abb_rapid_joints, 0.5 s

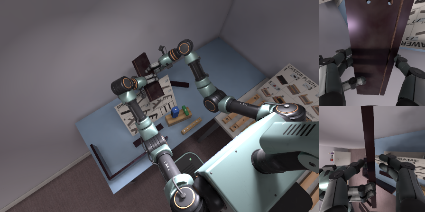R joints 45 -8 81 37 -95 110, 672 -20 442, 34 70 -63, 12 -69 -71, 34, tips 0 -26 146, 12 25 146, -12 25 146. L joints 44 -8 80 39 -105 -84, 629 15 413, 15 -71 -69, 34 69 -64, 92, tips 0 60 145, 12 -49 146, -12 -49 146. Torso joints 932. Base. Camera 197 271 1195, 33 -25 -91, -59 -81 1
T_ROB_R: MoveAbsJ [45.2,-7.6,81.1,37.4,-94.9,109.6], vmax, fine, tool0;
T_ROB_R: g_MoveTo 33.7;
T_ROB_R: Set_thumb [0.0,-26.1,145.7];
T_ROB_R: Set_index [11.5,24.6,146.3];
T_ROB_R: Set_middle [-11.5,24.7,146.4];
T_ROB_L: MoveAbsJ [44.0,-8.3,80.5,39.1,-104.6,-84.2], vmax, fine, tool0;
T_ROB_L: g_MoveTo 92.0;
T_ROB_L: Set_thumb [0.0,59.8,145.1];
T_ROB_L: Set_index [11.5,-49.2,146.4];
T_ROB_L: Set_middle [-11.5,-49.4,146.4];
Set_torso [931.6];
Set_base [0.0,0.0,0.0];

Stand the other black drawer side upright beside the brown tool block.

T_ROB_R: MoveAbsJ [44.9,-8.1,80.9,36.9,-94.4,109.4], vmax, fine, tool0;
T_ROB_R: g_MoveTo 24.7;
T_ROB_R: Set_thumb [0.0,-20.2,145.8];
T_ROB_R: Set_index [11.5,20.7,146.3];
T_ROB_R: Set_middle [-11.5,20.8,146.4];
T_ROB_L: MoveAbsJ [44.0,-8.3,80.7,39.2,-104.6,-84.2], vmax, fine, tool0;
T_ROB_L: g_MoveTo 77.1;
T_ROB_L: Set_thumb [0.0,8.8,137.1];
T_ROB_L: Set_index [11.5,-8.3,138.4];
T_ROB_L: Set_middle [-11.5,-10.5,139.4];
Set_base [-0.1,-0.1,0.0];
